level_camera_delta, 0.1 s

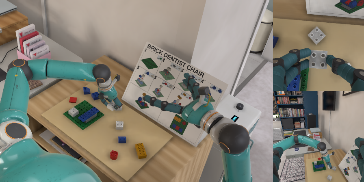R 152 638 729, -61 7 79, 79 -3 62, 126, tips 0 -75 146, 12 74 147, -12 74 147. L -7 1066 1090, 21 94 26, 79 -1 -61, 25, tips 0 21 144, 12 -21 146, -12 -21 146. Base. Camera 1140, 6 67 74, 100 -9 0

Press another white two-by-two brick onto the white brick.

R500500500t500500500 L450495496499502501485t500474488i500521492m500521492 B500500500
